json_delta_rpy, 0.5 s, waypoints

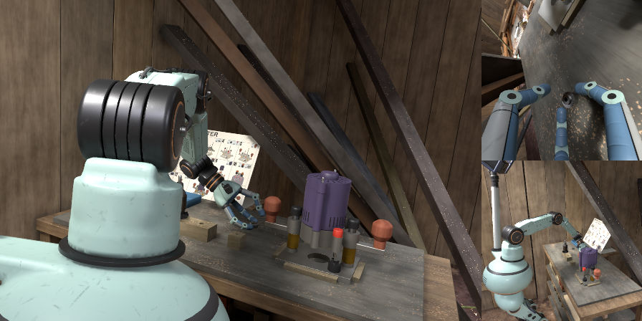R 581 -124 43, -11 -81 -57, 7 57 -82, 45, tips 0 -29 147, 27 16 147, -27 15 147. Base. Camera -511 -214 422, 97 13 -18, 15 -98 9

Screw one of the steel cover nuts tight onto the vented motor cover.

{"arm": {"position": {"x": 0.3, "y": -1.0, "z": -3.6}, "rotation": {"roll": -0.1, "pitch": 0.1, "yaw": 0.0}, "grip": 0.16, "thumb": {"thumb_x": 0.0, "thumb_y": 8.4, "thumb_z": -2.0}, "index": {"index_x": -12.0, "index_y": -6.9, "index_z": -2.4}, "middle": {"middle_x": 11.9, "middle_y": -6.8, "middle_z": -2.7}}}
